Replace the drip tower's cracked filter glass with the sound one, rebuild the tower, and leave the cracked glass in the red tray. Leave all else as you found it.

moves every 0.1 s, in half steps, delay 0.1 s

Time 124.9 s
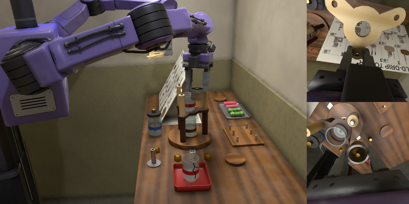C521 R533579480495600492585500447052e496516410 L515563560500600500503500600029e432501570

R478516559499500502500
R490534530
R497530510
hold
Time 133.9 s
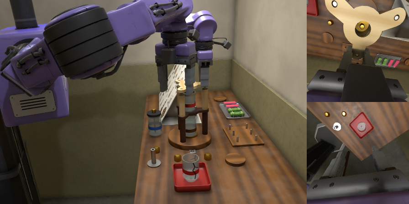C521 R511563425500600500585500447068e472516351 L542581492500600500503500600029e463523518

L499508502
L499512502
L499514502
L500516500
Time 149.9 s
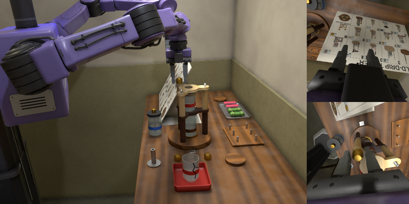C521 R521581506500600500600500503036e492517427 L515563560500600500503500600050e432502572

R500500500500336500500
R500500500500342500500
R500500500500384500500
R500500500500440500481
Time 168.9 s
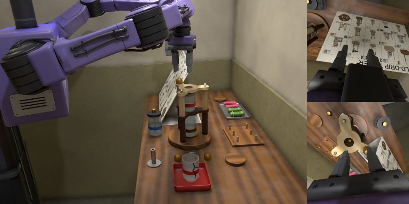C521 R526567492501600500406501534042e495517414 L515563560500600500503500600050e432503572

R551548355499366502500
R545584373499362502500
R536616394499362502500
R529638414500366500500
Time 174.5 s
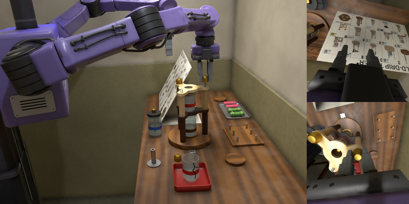C521 R544577492500600499600500497023e493519425 L515563560500600500503500600050e432503571

R501504496
R501506496503500500500
R500510497
R500510497
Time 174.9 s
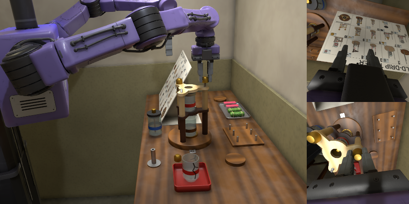C521 R544577491500600500600500497023e493519424 L515563560500600500503500600050e432503571

R500512497500500500500
R498512499
R498514499
R500516500
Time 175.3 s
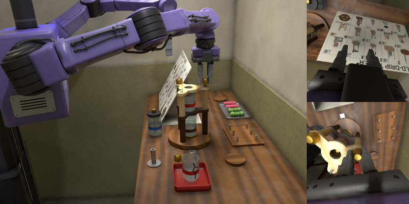C521 R544579491500600501600500497023e494519423 L515563560500600500503500600050e432503571

R500510500
hold
hold
hold
R500502497500544500500
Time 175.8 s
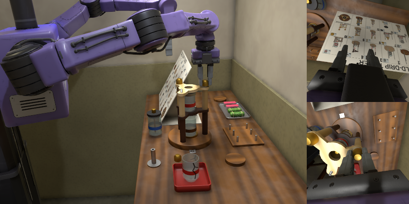C521 R544580491500600500600500497023e494520424 L515563560500600500503500600050e432503571

R500502497500590500500
R500502497500628500500
R500502497500644500500
R501502498500650500500
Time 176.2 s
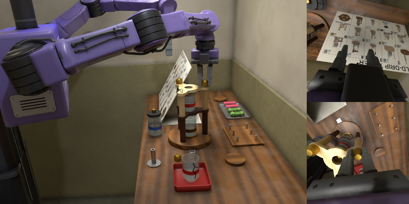C521 R544580491500600500593500464023e494521423 L515563560500600500503500600050e432503571

R501502498500652500500
R501502498499652502500
R501502498499652502500
R501502498500652500500
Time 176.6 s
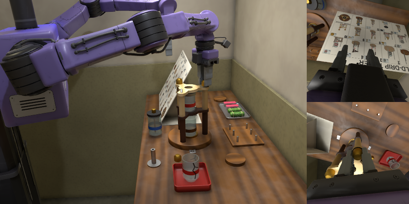C521 R544580491500600500539500408023e494521423 L515563560500600500503500600050e432503571

R501502496500652500500
R501502496500652500500
R501502496499652502500
R501502496502652501500
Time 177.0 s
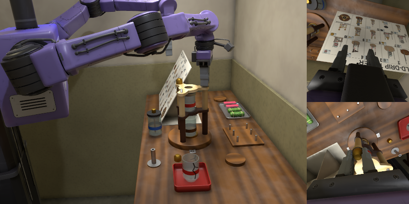C521 R544580492500600500461500408023e494522423 L515563560500600500503500600050e432503571

R501502496502652501500
R501502496502652501500
R501502496502654501500
R501502496502654501500
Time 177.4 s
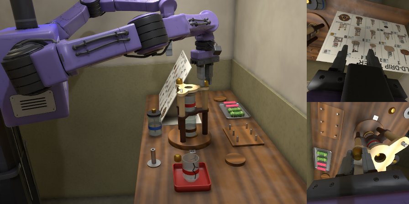C521 R544580492500600500406500465023e495523423 L515563560500600500503500600050e432503572

R501502496502652501500
R499502494502652501500
R499502494502644501500
R499502494502608501500
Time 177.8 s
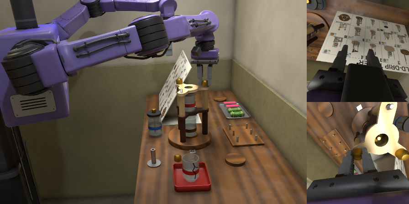C521 R544580492500600500410500544023e495524423 L515563560500600500503500600050e432503571

R498502496502556501513
R498502496500480500500
R498502496500416500500
R501500498500370500500
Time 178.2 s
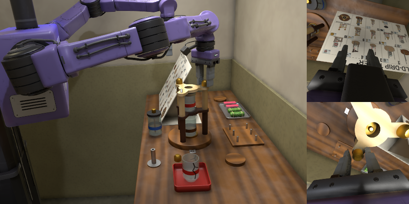C521 R544581491500600500435500576036e495524423 L515563560500600500503500600050e432503571

R500500500500350500500
R500500503500342500500
R500500500500338500500
R500500500500338500500
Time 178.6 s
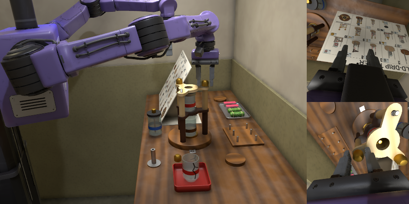C521 R544581491500600500401500513036e495523423 L515563560500600500503500600050e432503571

R500498500500338500500
R500498500500338500500
R500498500500338500500
R500500500501338498500
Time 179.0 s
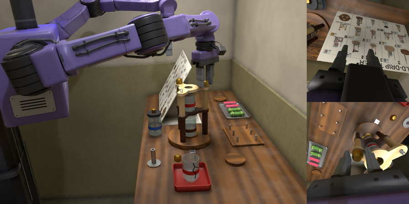C521 R544581491500600500426500433036e494523423 L515563560500600500503500600050e432503571

R500500500500338500500
R498500499500338500500
R500500500500338500500
R500500500500338500500
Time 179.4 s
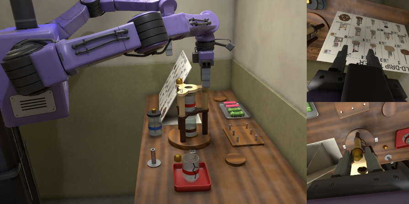C521 R544581491500600500503500400036e494522423 L515563560500600500503500600050e432503571

R500500500502338501500
R500500500500338500500
R500500500501338498500
R500498500501336498500
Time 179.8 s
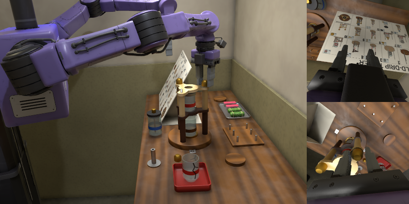C521 R544581491500600500578500437036e494521424 L515563560500600500503500600050e432503571

R500498500500336500500
R500498500500338500500
R500500500500338500500
R500500500500338500500
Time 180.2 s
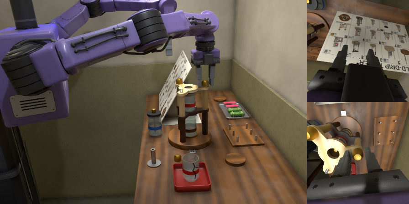C521 R544581491500600500598500519036e494520424 L515563560500600500503500600050e432503571

R498500499500338500500
R498500499500338500500
R498500499500346500500
R500500500500386500500
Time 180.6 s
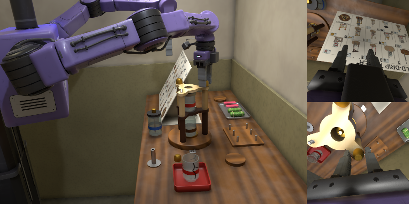C521 R544581491500600500549500587036e494520424 L515563560500600500503500600050e432503571

R500500500500440500481
R500500500500518500500
R500500497499586502500
R500500497499630502500
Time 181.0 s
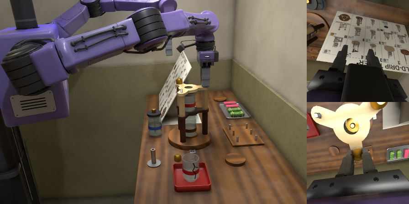C521 R544581491500600500507500600023e494520424 L515563560500600500503500600050e432503571

R500500497499652502492
R500500497500660500500
R500500497500662500500
R500500497499664502500
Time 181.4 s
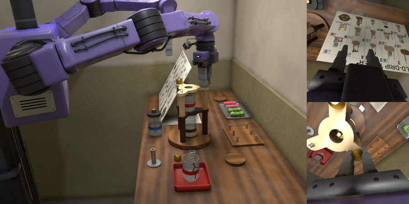C521 R544581491500600500571500570023e494520424 L515563560500600500503500600050e432503571

R500500497499664502500
R500500497499664502500
R500500497500664500500
R500500497502664501500
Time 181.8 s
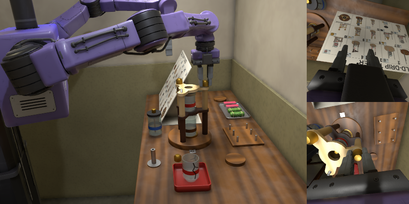C521 R544581491500600500600500491023e494521424 L515563560500600500503500600050e432503571

R500500497502664501500
R500500497502662501500
R500500497502662501500
R500500497502662501500
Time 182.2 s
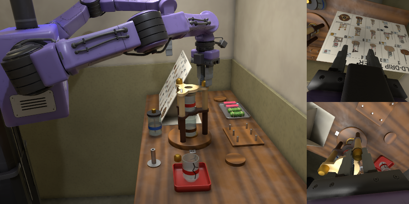C521 R544581491500600500557500418023e494521423 L515563560500600500503500600050e432503571

R500500497502664501500
R500500497502664501500
R500500497502664501500
R500500497502664501500
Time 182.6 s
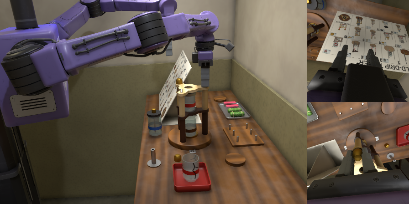C521 R544581491500600500475500403023e494522423 L515563560500600500503500600050e432503571

R500500497502662501500
R500500497502662501500
R500500497502662501500
R500500497500664500500
